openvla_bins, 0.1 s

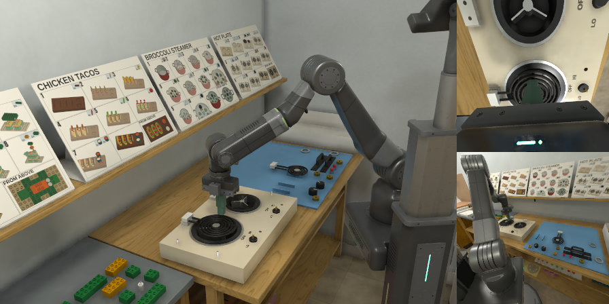R -22 190 1395, 3 92 39, 88 16 -44, 0. Base. Camera 830, -3 -92 -39

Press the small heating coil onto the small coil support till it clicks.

137 120 146 128 128 128 35 128 128 128
